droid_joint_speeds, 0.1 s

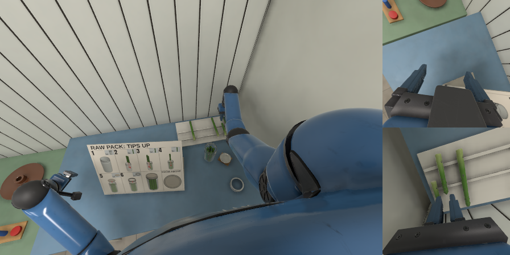R joints 28 39 54 0 -93 -11, 589 -488 76, 0 0 -100, 30 95 0, 19. L joints 24 1 127 0 -98 19, 471 389 188, 45 20 -87, 64 -75 16, 94. Torso joints 753. Base. Camera 97 -31 830, 54 -24 -80, -41 -91 0

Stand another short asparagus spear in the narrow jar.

[0.01, 0.00, 0.00, 0.00, 0.00, -0.01, 0.80, -0.01, 0.00, 0.01, -0.01, 0.00, 0.00, 0.00, 0.000, 0.000, 0.000, 0.00]
